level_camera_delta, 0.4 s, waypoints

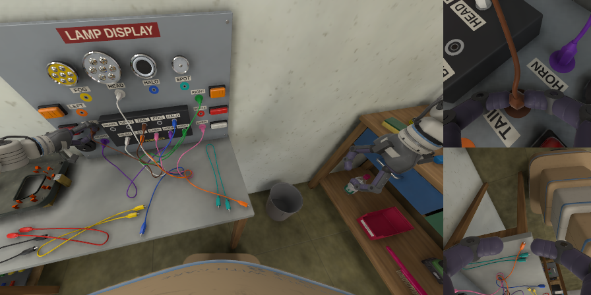R 342 399 229, -29 96 4, -13 0 -99, 26, tips 0 -22 130, 0 21 130. L -479 455 457, 35 44 83, -64 76 -13, 8, tips 0 13 130, 0 -12 130. Base. Head 0 50. Camera 1469, 0 77 64, 100 0 0

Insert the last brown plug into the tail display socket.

R500500499500500500501t500500500i500500500 L501500500500500500502t500502500i500498500 B500500500
